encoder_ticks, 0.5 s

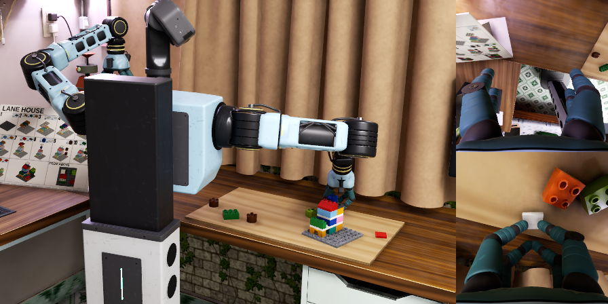R joints 78 74 -97 93 -98 52 101, 526 -405 791, 33 7 -94, -19 98 0, 13, tips 19 -13 131, 19 16 131, -19 5 130, -19 -6 130. L joints 127 62 -101 91 108 -112 120, 452 349 1106, 0 0 -100, 0 -100 0, 112, tips 19 66 131, 19 -66 131, -19 -66 131, -19 66 131. Torso joints 631. Base. Camera -1283 -651 1453, 91 32 -27, 33 -94 1
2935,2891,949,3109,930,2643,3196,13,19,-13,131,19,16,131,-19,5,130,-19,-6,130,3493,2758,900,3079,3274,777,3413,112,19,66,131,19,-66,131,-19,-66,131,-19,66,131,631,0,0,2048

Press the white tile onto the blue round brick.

2943,2899,956,3119,932,2657,3197,0,19,0,126,19,-3,123,-19,-8,123,-19,8,123,3493,2758,900,3079,3274,778,3413,112,19,66,131,19,-66,131,-19,-66,131,-19,66,131,631,0,0,2048
